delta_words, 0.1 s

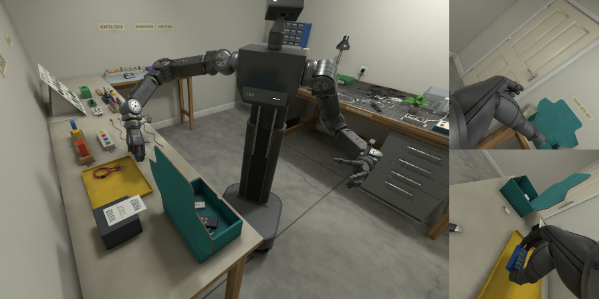R -340 529 695, -17 97 -16, 55 -4 -83, 46, tips 12 6 104, 20 64 105, 6 65 105, -8 34 49, -18 34 44. L 425 434 539, -99 -11 -6, -5 -4 100, 81, tips 13 10 103, 18 -89 104, 3 -89 105, -11 -90 102, -24 -88 86. Base. Camera 627, 3 57 82, 100 -4 0

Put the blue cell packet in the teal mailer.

R right 59 up 10 near 40 tipnear 1 ccw 3 tipleft 1 close 15t501512499i499493499m500495499r500501499l500501499 L right 0 B500500500
